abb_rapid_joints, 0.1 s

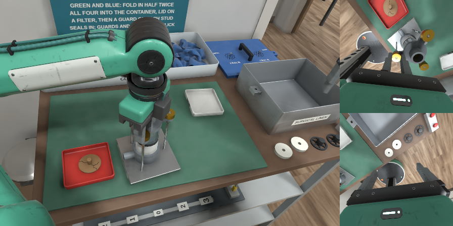R joints 107 44 -88 100 -75 101 -122, 571 -220 260, 0 0 -100, 0 -100 0, 110. L joints 88 59 -72 133 101 -102 -34, 407 241 176, -1 0 -100, 95 -32 0, 23. Torso joints 592. Base. Camera 77 190 591, 70 1 -72, 13 -98 12
T_ROB_R: MoveAbsJ [107.3,44.3,-88.0,100.2,-75.2,101.5,-122.4], vmax, fine, tool0;
T_ROB_R: g_MoveTo 110.0;
T_ROB_L: MoveAbsJ [88.4,59.2,-72.1,133.0,101.0,-102.4,-33.9], vmax, fine, tool0;
T_ROB_L: g_MoveTo 23.1;
Set_torso [592.0];
Set_base [0.0,0.0,0.0];

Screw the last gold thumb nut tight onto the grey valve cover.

T_ROB_R: MoveAbsJ [107.2,44.3,-88.1,100.2,-75.3,101.4,-122.4], vmax, fine, tool0;
T_ROB_L: MoveAbsJ [86.8,59.1,-70.5,133.1,100.5,-102.9,-61.9], vmax, fine, tool0;
T_ROB_L: g_MoveTo 13.1;
Set_base [0.0,0.2,0.0];
